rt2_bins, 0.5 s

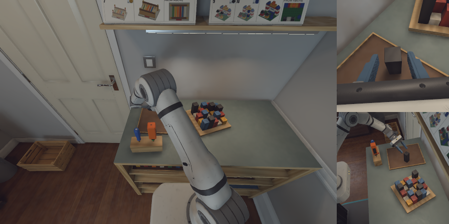R 664 201 134, 49 -64 -59, -79 -61 0, 52. Base. Camera 4 151 755, 69 1 -72, 1 -100 0

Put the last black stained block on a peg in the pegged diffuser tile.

0 132 123 129 174 162 132 145 128 128 128
